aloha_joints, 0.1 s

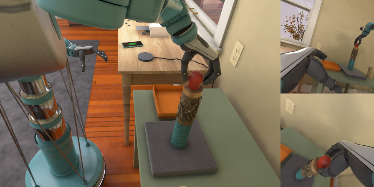R joints 101 78 -119 117 -138 65 -91, 437 -427 344, 0 0 -100, 83 -55 0, 44, tips 15 17 125, 21 76 126, 4 76 126. L joints -7 32 -45 81 -5 36 78, 273 66 156, 5 -93 -36, -93 9 -36, 96, tips 15 12 123, 21 -106 124, 4 -106 125. Torso joints 455. Base. Camera 57 -758 674, 39 66 -64, 88 -48 4
[-0.126, 0.561, -0.782, 1.406, -0.081, 0.629, 1.361, 1.00, 0.015, 0.012, 0.123, 0.021, -0.106, 0.124, 0.004, -0.106, 0.125, 1.756, 1.357, -2.077, 2.043, -2.403, 1.132, -1.582, 0.46, 0.015, 0.017, 0.125, 0.021, 0.076, 0.126, 0.004, 0.076, 0.126, 0.455, 0.000, 0.000, 0.000]

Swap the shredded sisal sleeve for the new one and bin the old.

[-0.126, 0.561, -0.782, 1.406, -0.081, 0.629, 1.361, 1.00, 0.015, 0.012, 0.123, 0.021, -0.106, 0.124, 0.004, -0.106, 0.125, 1.703, 1.202, -2.018, 1.986, -2.315, 1.448, -1.154, 0.51, 0.015, 0.016, 0.125, 0.021, 0.079, 0.126, 0.004, 0.078, 0.126, 0.455, 0.000, 0.000, 0.000]
